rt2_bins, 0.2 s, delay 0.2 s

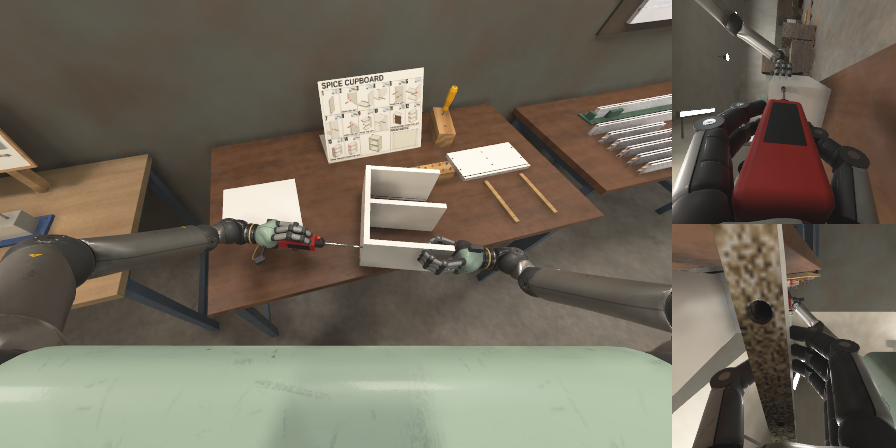R 427 -251 114, 12 99 0, -99 12 1, 9, tips 0 -14 144, 23 13 145, 0 13 145, -23 13 146. L 467 83 115, -11 -99 -1, -1 2 -100, 35, tips 0 25 144, 23 -27 146, 0 -28 147, -23 12 137. Base. Head 0 57. Camera 123 0 737, 54 0 -84, 0 -100 0

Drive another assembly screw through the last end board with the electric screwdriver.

0 128 128 128 128 128 128 255 128 128 128 128 128 128 128 128 128 128 128 128 128 127 128 128 128 128 214 128 128 128 128 128 128 128 128 128 128 128 128 128 128 128 128 128
